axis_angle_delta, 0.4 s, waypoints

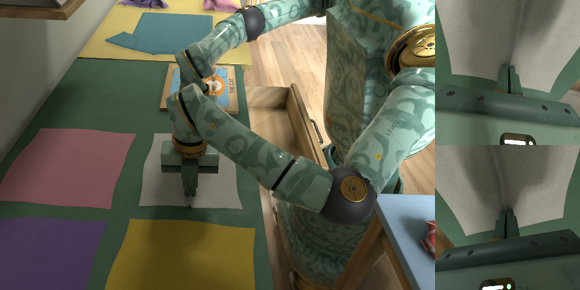R 564 111 773, 0 0 -100, 100 -5 0, 2. L 574 285 773, 0 1 -100, -100 4 0, 2. Base. Camera 577 760 1307, -9 -76 -65, -100 7 5

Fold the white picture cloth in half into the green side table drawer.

right position: -0.2 0.0 0.2; rotation: -0.38 0.88 0.27 0.3; gripper: 0.1
left position: -0.1 0.0 0.2; rotation: 0.79 0.60 -0.11 0.1; gripper: 0.2
base: 0.0 0.0 0.0
